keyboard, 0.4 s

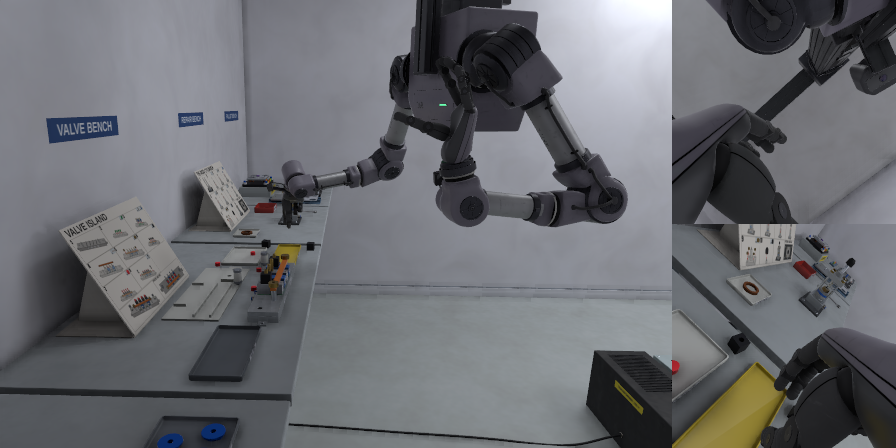R -170 416 1693, 0 100 0, -15 0 99, 37, tips 15 21 124, 23 73 126, 5 72 126, -11 40 66, -27 37 59. L 152 -28 878, -78 -62 -4, -62 78 -4, 96, tips 15 12 123, 26 -105 124, 5 -106 125, -16 -106 122, -40 -102 103. Base. Camera 545, 0 24 97, 100 -1 0

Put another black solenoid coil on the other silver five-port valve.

R> d2 f7 w46 e13
